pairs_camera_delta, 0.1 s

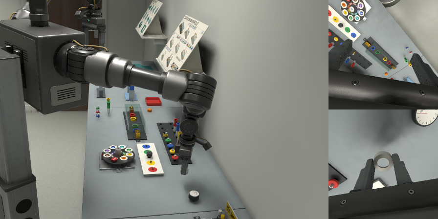R 84 245 1320, -6 92 40, -20 38 -90, 34. L -310 -286 1408, -7 92 39, -71 -32 63, 110. Base. Camera 808, 7 -92 -39

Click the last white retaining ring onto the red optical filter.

R: position x=-51 y=-22 z=+8 rotation rx=-0.2 ry=-0.2 rz=+0.3 grip=-33 | L: position x=+0 y=+0 z=+1 | base forward=+0 left=+0 turn_left=+0.0
